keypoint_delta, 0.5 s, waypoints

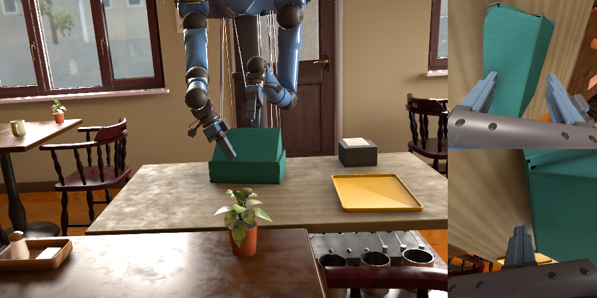R -3 374 1310, 46 88 -12, 26 0 97, 0. L 88 292 1464, -14 85 -51, -22 -53 -82, 78. Base. Camera 484, -2 26 97, 100 7 0

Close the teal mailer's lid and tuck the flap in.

R519538505499500495501500504 L500502498500499499500500499 B500500500
